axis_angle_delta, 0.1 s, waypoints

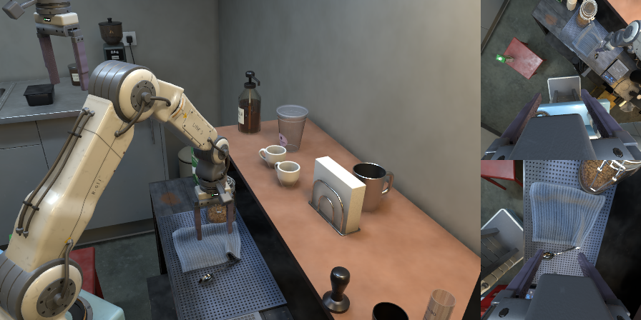R 713 -243 972, 0 0 -100, 73 -69 0, 70. L 585 25 1370, 0 0 -100, 0 -100 0, 80. Camera 31 -668 1619, 78 40 -48, 46 -89 0

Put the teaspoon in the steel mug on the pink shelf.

right position: 0.0 -0.3 -0.2; rotation: 0.02 0.13 -0.99 7.1; gripper: 7.1
left position: 0.0 0.0 0.0
